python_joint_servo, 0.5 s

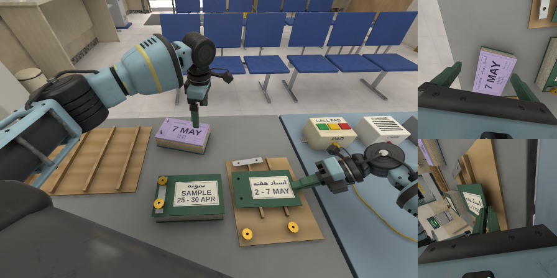R joints 87 45 -74 83 -58 71 4, 498 -153 30, -25 74 -62, 20 -59 -78, 6. L joints 108 25 -74 68 78 -98 -44, 625 194 124, 0 1 -100, -100 -9 0, 110. Torso joints 403. Base. Head 18 48. Camera 190 24 506, 64 20 -74, 31 -95 0
right.servo_j([1.522, 0.778, -1.300, 1.442, -1.008, 1.235, 0.074])
right.gripper.move(0.006)
left.servo_j([1.889, 0.445, -1.298, 1.186, 1.361, -1.715, -0.774])
left.gripper.move(0.110)
torso.move(0.403)
base.move(0.000, 0.000, 0.000)
head.move(0.311, 0.839)

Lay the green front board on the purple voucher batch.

right.servo_j([1.494, 0.774, -1.267, 1.409, -0.943, 1.258, 0.023])
right.gripper.move(0.000)
left.servo_j([1.879, 0.497, -1.289, 1.236, 1.364, -1.721, -0.778])
